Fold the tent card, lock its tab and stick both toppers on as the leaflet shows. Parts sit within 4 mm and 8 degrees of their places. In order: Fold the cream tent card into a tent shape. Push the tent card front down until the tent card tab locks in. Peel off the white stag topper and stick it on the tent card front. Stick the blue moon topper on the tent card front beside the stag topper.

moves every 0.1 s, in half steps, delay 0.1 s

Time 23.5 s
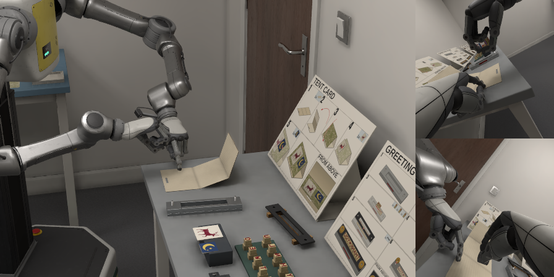C525 R460723708558580515578440518000t519545623i519558625m507546580r489543571e334709657 L466749732505597475454524585000t527415602i531383632m505456571r489459563e449674847

Ri501496498m500500497r500500497 Li498514504
Rm500500496r500500497 L498502501
Rr500500497 Li499506502
Rm500500497r500501498 Li500505501
Rr500501498 Li500504501
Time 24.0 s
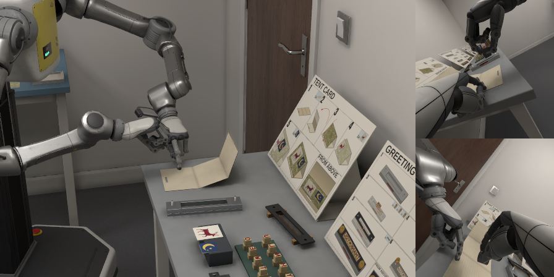C525 R460723707558580515578440518000t519545622i520557624m507547576r489544567e334709657 L466748732506596474454526585000t527415602i530389634m505456571r489459563e449675847

R499494503498500505500t500502499i500498499 Li500503501
R498484505496502520500t499495500i499505500m500500502r500500502 Li500502501
R496476506492502532500t497485500i498514500m500501504r500499505 Li500501500
R494474505491502539500t497482501i498517500r500499505 Li500501500
R492474506491502539500t498487500 Li500500499
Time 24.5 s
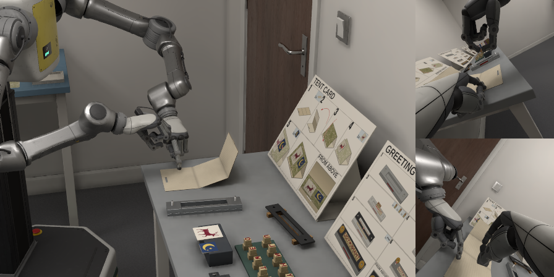C525 R459721708548587512585450519000t518539622i519563624m507547576r489544568e341702650 L466748732506596474454525585000t527415602i530387633m505456571r489459563e449674847

R492472506491504539500m499500502 Li500501500
R494472505491504539500m500499502 Li500499500
R494474507491502539500m500499502
R494474507491502539500
R496476506491502539500 Li500499500
